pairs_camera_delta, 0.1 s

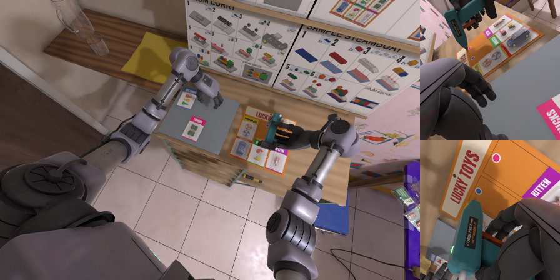R 249 -52 680, -87 -44 21, 5 35 94, 45, tips 14 25 124, 24 85 126, 5 86 126, -14 79 122, -35 80 109. L -5 -162 779, 0 37 93, -93 -33 14, 49, tips 15 -15 124, 23 -79 126, 5 -79 126, -11 -40 66, -27 -37 60. Base. Camera 744, 0 -36 -93

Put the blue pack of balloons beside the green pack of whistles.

R: position x=+1 y=-1 z=-1 grip=-2 thumb thumb_x=+1 thumb_y=+1 thumb_z=+0 index index_x=+0 index_y=-2 index_z=+0 middle middle_x=+0 middle_y=-2 middle_z=+0 ring ring_x=+0 ring_y=+0 ring_z=+0 little little_x=+0 little_y=+0 little_z=+0 | L: position x=-46 y=-24 z=+7 rotation rx=+0.0 ry=-0.2 rz=-0.5 grip=+1 thumb thumb_x=+0 thumb_y=+0 thumb_z=+0 index index_x=+0 index_y=+0 index_z=+0 middle middle_x=+0 middle_y=+0 middle_z=+0 ring ring_x=+0 ring_y=+0 ring_z=+0 little little_x=+0 little_y=+0 little_z=+0 | base forward=+0 left=+0 turn_left=+0.0
